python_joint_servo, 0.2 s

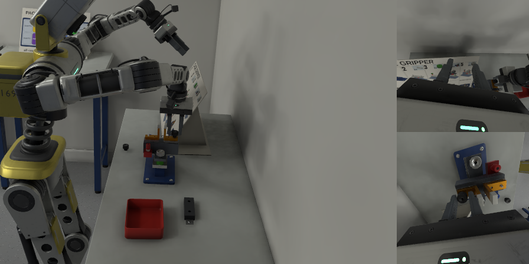R joints 104 1 -110 79 -72 74 165, 439 55 161, 0 0 -100, -100 2 0, 27. L joints 110 80 -79 122 -96 70 32, 462 297 390, 75 -18 -64, -24 -97 0, 45. Torso joints 471. Base. Camera 391 -1369 821, 8 90 -42, 100 -5 8
right.servo_j([1.821, 0.009, -1.914, 1.378, -1.253, 1.298, 2.876])
right.gripper.move(0.027)
left.servo_j([1.921, 1.403, -1.379, 2.136, -1.669, 1.229, 0.552])
left.gripper.move(0.045)
torso.move(0.471)
base.move(0.000, 0.000, 0.000)

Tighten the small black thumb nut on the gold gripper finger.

right.servo_j([1.808, 0.019, -1.885, 1.380, -1.274, 1.322, 2.589])
